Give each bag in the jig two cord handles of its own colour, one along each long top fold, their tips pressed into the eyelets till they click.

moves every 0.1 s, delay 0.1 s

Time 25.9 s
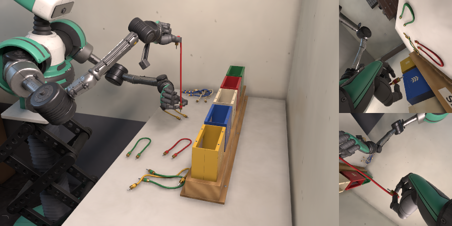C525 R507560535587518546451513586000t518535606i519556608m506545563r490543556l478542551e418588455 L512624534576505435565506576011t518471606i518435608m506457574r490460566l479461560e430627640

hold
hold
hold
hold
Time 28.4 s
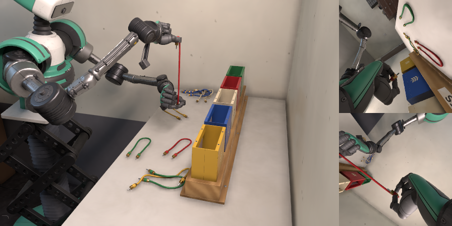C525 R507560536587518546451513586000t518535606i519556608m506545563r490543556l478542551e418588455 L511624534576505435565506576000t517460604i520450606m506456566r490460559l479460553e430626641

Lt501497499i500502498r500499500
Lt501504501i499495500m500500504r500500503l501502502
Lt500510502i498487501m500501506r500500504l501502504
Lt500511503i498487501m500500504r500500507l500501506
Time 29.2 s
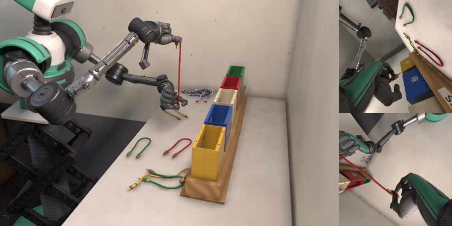C525 R507560535587518546451513586000t518535606i519556608m506545563r490543556l478542551e418588455 L511624534576505435565506576010t517471607i517434608m506457572r490460565l479461559e430626641

hold
hold
L498496502
L495492504501500500500
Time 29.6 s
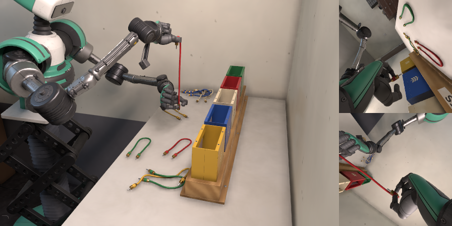C525 R507560535587518546451513586000t518535606i519556608m506545563r490543556l478542551e418588455 L511624534576505435565506576011t517471606i518435608m506456574r491460566l478461559e430626642

L491487507502500500500
L488484510503501500500
Ri503485489 L486482512503501500500
L486481512503500500500
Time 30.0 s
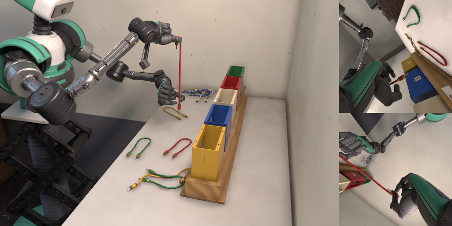C525 R507560535587518546451513586000t518535606i519556608m506545563r490543556l478542551e418588455 L507619538576507435565503576011t517471606i518435608m506456574r491460566l478461559e430622649

L488482510503500501500e503482521
L491485508e503483517
L493490506502501500500e501489511
R500499500 L495493504
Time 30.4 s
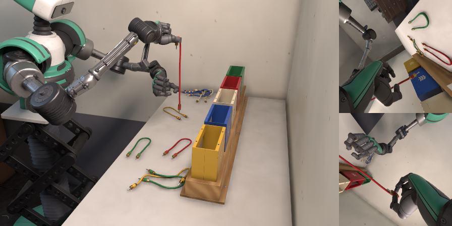C525 R507560536587518546451513586000t518535606i520555608m506545563r490543556l478542551e418588455 L503612542576510436565501576011t517471606i518435608m506456574r491460566l478461559e431616656

L497496502
hold
hold
L504509496499500500500
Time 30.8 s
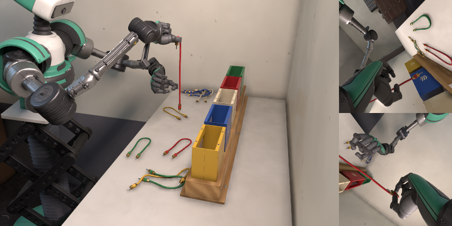C525 R507560536587518546451513586000t518535606i520555608m506545563r490543556l478542551e418588455 L502611543575510435565500576011t517471606i518435608m506456574r491460566l478461559e431615657

L507518492498500499500
L511525488497500498500
L514526486496499498500
L513521487
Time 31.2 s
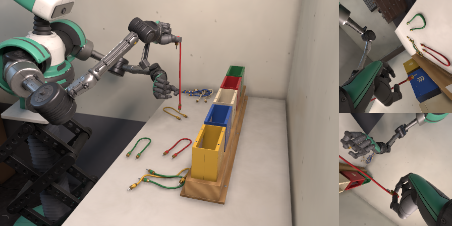C525 R507560536587518546451513586000t518535606i520555608m506545563r490543556l478542551e418588455 L505619539575507435565501576011t517471606i518435608m506456574r491460566l478461559e429624649

L510514490
L507508493
L505505496500500500500
L503501498
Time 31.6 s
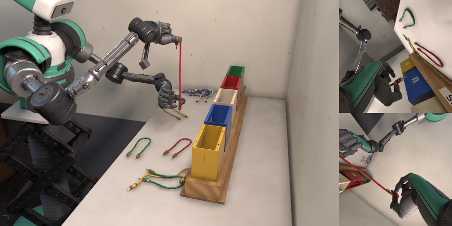C525 R507560535587518546451513586000t518535606i520555608m506545563r490543556l478542551e418588455 L509624535576505435565502576011t517471606i518435608m506456574r491460566l478461559e430626643

hold
hold
hold
hold
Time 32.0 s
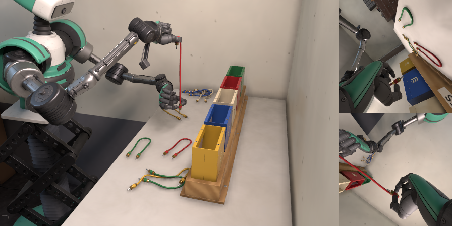C525 R507560535587518546451513586000t518535606i520555608m506545563r490543556l478542551e418588455 L510624535576505435565502576011t517471606i518435608m506456574r491460566l478461559e430626642

L501500499t500495500i500505500
L502500499e502497500
Li500505500
Li501505500
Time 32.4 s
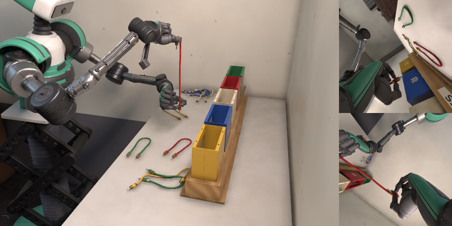C525 R507560535587518546451513586000t518535606i520555608m506545563r490543556l478542551e418588455 L511624534576505435565502576004t517466606i518440608m507456574r491460566l478461559e431625642

Lt500499500i501505500
Lt500499500i501505500
Lt501498498i501504497m500500499r500500499
Lt501492495i501508494m500500497r500500497l501500498
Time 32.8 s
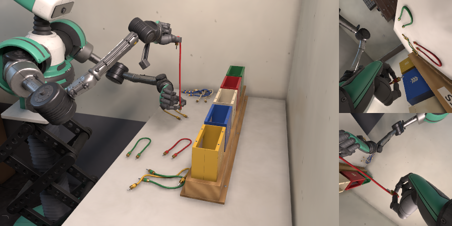C525 R507560536587518546451513586000t518535606i520555608m506545563r490543556l478542551e418588455 L510624534576505435565502576002t517467607i519443608m507456574r491460566l478461559e431625642

Lt502487492i502511492
Li502510494m500500497r500500497l501500497
Lt501487494i502512494m500500497r499500497
Lm500500497l500500498
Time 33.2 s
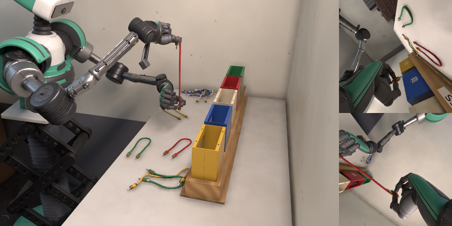C525 R507560536587518546451513586000t518535606i520555608m506545563r490543556l478542551e418588455 L510624534576505435565502576000t518465605i520444607m507456570r490460562l479461556e431625642

Lm500500497r500500497l500500498
Lt503488494m500500497l500499498
Li499512493m500500497r500499497l500499498
hold
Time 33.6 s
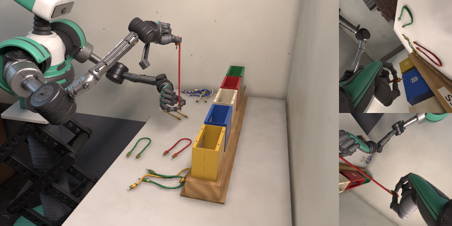C525 R507560535587518546451513586000t518535606i520555608m506545563r490543556l478542551e418588455 L510624534576505435565502576000t516464605i521444608m507456566r490460559l479460554e431625642

Lm500500497r500499498l500499498
B505499499
B513497498
Lm500499499r499499499l500499499 B522495497
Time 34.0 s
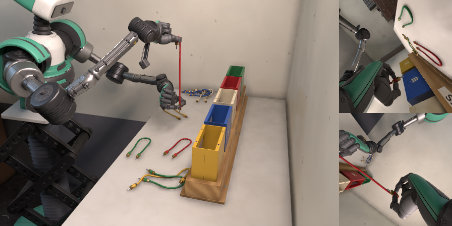C525 R508560535587517546451514586000t518535606i520555608m506545563r490543556l478542551e420588455 L511624534576505435565502576000t518465605i519444608m507456563r490459557l478459552e433625642

B528494497
B532493496
B532493496
B529494497
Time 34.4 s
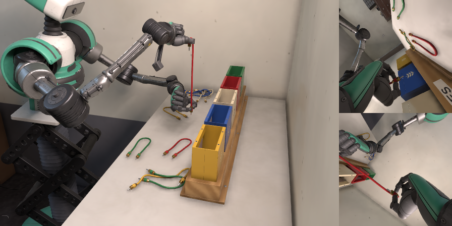C525 R522561529587518545452513587000t518535606i520555608m506545563r490543556l478542551e431588450 L525625528575506434566502575000t518465605i519444608m507455563r490458556l478458551e446625637

B522495497
B514497498
B506499499
hold
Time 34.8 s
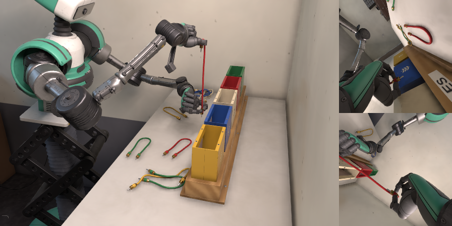C525 R528561526588518545453513587000t518535606i520555608m506545563r490543556l478542551e437588448 L532625525575506434566502575000t518465605i519444608m507455563r490458556l478458551e453625635

Rt503512495i503485488
hold
hold
hold
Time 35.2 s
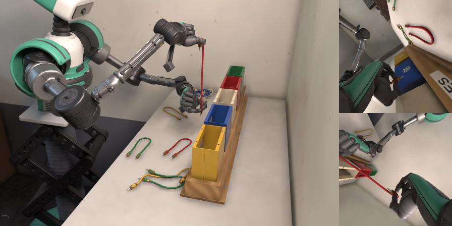C525 R527560527588518545453513587000t519535606i519555607m506545563r490543556l478542551e437588448 L531624526575505434566502575000t518465605i519444608m507455563r490458556l478458551e453625635

hold
hold
hold
hold
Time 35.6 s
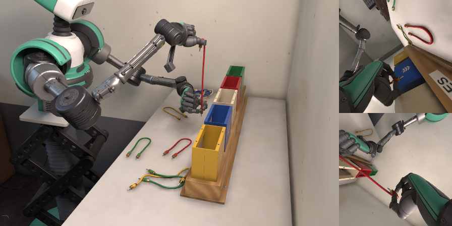C525 R527560527588518545453513587000t519535606i519555607m506545563r490543556l478542551e437588448 L531624526575505434566502575000t518465605i519444608m507455563r490458556l478458551e453625635

hold
hold
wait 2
R503495500501502500500 L503491504500498500500
R507490500501505499500 L507482509500496500500
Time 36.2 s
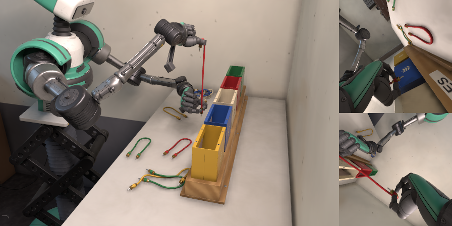C525 R528560527588518544454513588000t519535607i519555607m506545563r490543556l478542551e437588449 L531623526575506434566502575000t518465605i519444608m507455563r490458556l478458551e453625636

R514487504501507498500 L512474517499494500500
R519487508502509498500t500513495i503486489 L517471523499493499500
R523490512503510498500 L522472528499492499500e505483518
R525493515503510498500 L524476530500492500500
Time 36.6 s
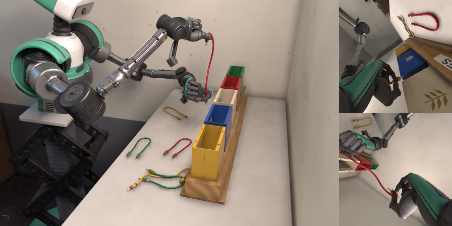C525 R536555529593514534465511593000t519535607i519555607m506545563r490543556l478542551e441585452 L538612535581504442558503581000t518465605i519444608m507455563r490458556l478458551e455619642

R526498518502510498500 L525480532499491500500
R527501520502511498500 L525482534499491499500
R527503522503511497500e515491516 L526486535499492499500
R527506525503510497500 L527487535500492499500
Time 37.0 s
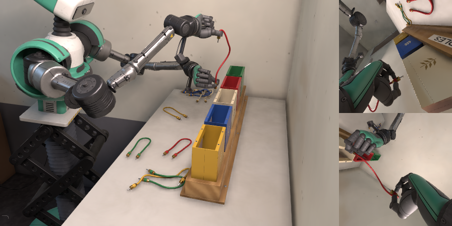C525 R547555537597511520479509597000t519535607i519555607m506545563r490543556l478542551e448582458 L549605550588503452548503588000t518465605i519444608m507455563r490458556l478458551e455615647

R528508526503510498500 L527490535500492500500
R529510527503511498500 L527492535499491500500e500493507
R529512529502511498500 L528494535499491500500e500494505
R528513531502510497500 L528495535499491499500e501495503
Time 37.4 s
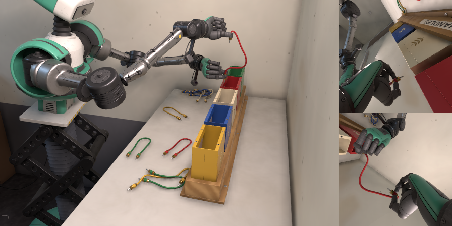C525 R559559548599509506494505600000t519535607i519555607m506545563r490543556l478542551e455580469 L561601565593503463537504593000t518465605i519444608m507455563r490458556l478458551e456612650

R527514532503510497500 L527496535499492499500
R528516533503510497500 L527498536500492499500
R528516534503510498500 L527499535500492500500
R527517534503510498500 L526501534499491500500
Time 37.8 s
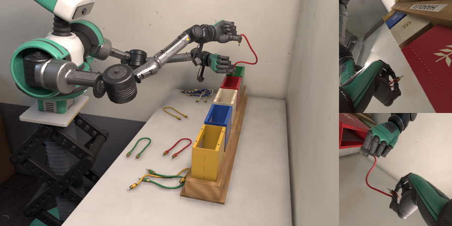C525 R571565561600506492508502600000t519535607i519555607m506545563r490543556l478542551e462584487 L572600580597502474526504596000t518465605i519444608m507455563r490458556l478458551e456611649

R522516529502509498500 L522502528499493500500
R516514522501507498500 L516503521500495499500
R510510514501504498500 L510502513500496499500
R506507509501502499500 L506502508
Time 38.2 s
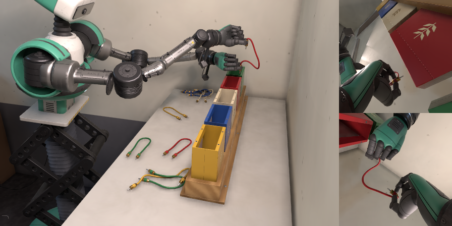C525 R579571570598504483517499598000t519535607i519555607m506545563r490543556l478542551e464587504 L579602590598501482518505598000t518465605i519444608m507455563r490458556l478458551e458611647

R502503504 L503501504
R501501501500501500500
hold
Lt503488495i503512492r500499499
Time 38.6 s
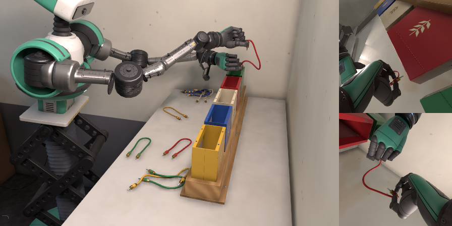C525 R579572571598504481519499598000t519535607i519555607m506545563r490543556l478542551e464588506 L580602592598501483517505598000t518465605i519444608m507455563r490458556l478458551e458611646

hold
hold
hold
R499499500
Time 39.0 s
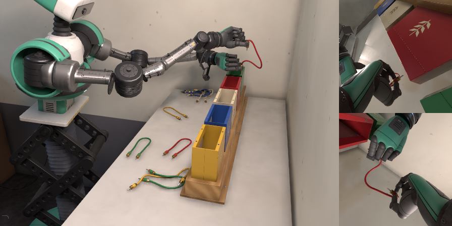C525 R579572571598504481519499598000t519535607i519555607m506545563r490543556l478542551e464588506 L580602591598501483517505598000t519465606i519444607m507455563r490457556l478458551e458611646

L499499500
R499499500
hold
hold
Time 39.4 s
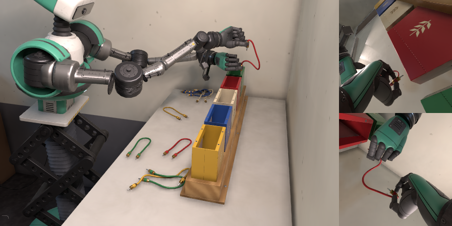C525 R579572571598504481519499598000t519535607i519555607m506545563r490543556l478542551e464588506 L580602591598501483517505598000t519465606i519444607m507455563r490457556l478458551e458611647

hold
hold
hold
L499501500501499500500
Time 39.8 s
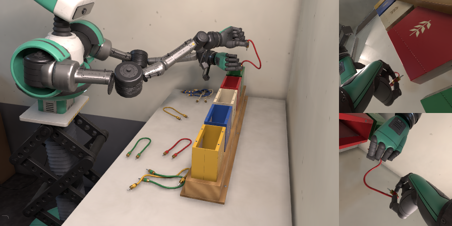C525 R579572571598504481519499598000t519535607i519555607m506545563r490543556l478542551e464588506 L580602591598501483517505598000t519465606i519444607m507455563r490457556l478458551e458611647

L499504500e499498503
L499506500502500500500
L500505501502500500500
L500506500502500500500
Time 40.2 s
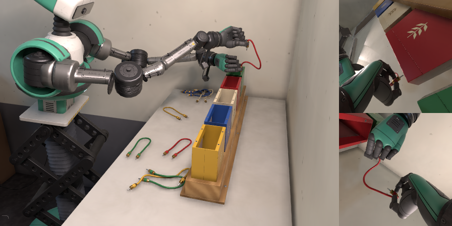C525 R579572571598504481519499598000t519535607i519555607m506545563r490543556l478542551e464588506 L580604592599501483517503599000t519465606i519444607m507455563r490457556l478458551e457611647

L500506500502500499500
L499506500502500499500t501487494
L499505500502500500500
L500504500502500500500
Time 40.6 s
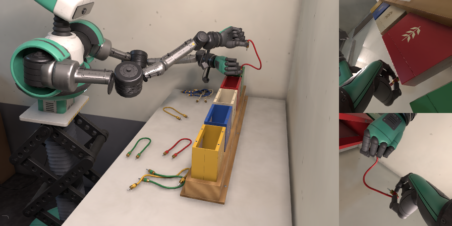C525 R579572571598504481519499598000t519535607i519555607m506545563r490543556l478542551e464588506 L580607592599501483517500599000t519465606i519444607m507455563r490457556l478458551e457612647

L500504500502500500500
L500504500
L500504500
Rt500513494i503486490 L500503500
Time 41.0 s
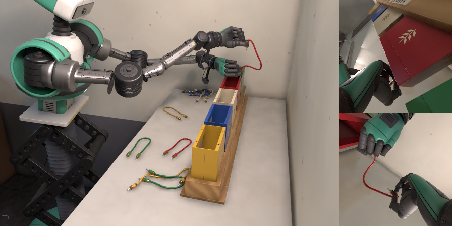C525 R579572571598504481519499598000t519535607i519555607m506545563r490543556l478542551e464588506 L580608592599502483517498599000t519465606i519444607m507455563r490457556l478458551e457612647

L500503500
L500503500
L500504500
L500504500
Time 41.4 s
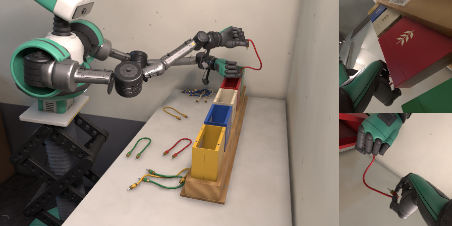C525 R579572571598504481519499598000t518535607i519555608m506545563r490543556l478542551e464588506 L580610592599502483517498599000t518465606i519444607m507455563r490457556l478458551e457613646

L500504500
R500500500 L500505500
L500506500
L500506500
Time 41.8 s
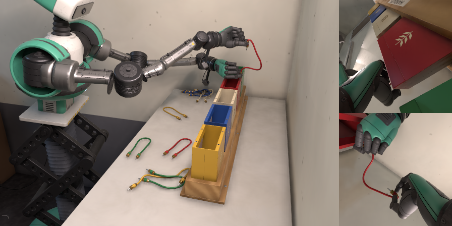C525 R579572571598504481519499598000t518535607i519555608m506545563r490543556l478542551e464588506 L580611592599502483517498599000t518465606i519444607m507455563r490457556l478458551e457613646

L500505501
hold
hold
hold
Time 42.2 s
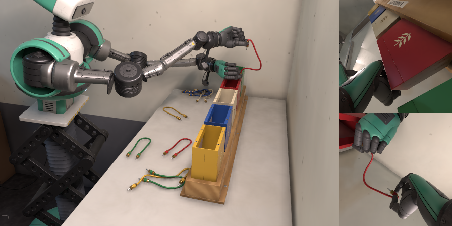C525 R579572571598504481519499598000t518535607i519555608m506545563r490543556l478542551e464588506 L580611592599501483517499599000t518465606i519444607m507455563r490457556l478458551e457614646

hold
Lt502489495i502511494
L499502501t501495498i501505498
L490501504t500501500i499500500
R500501501 L479500509i499499499
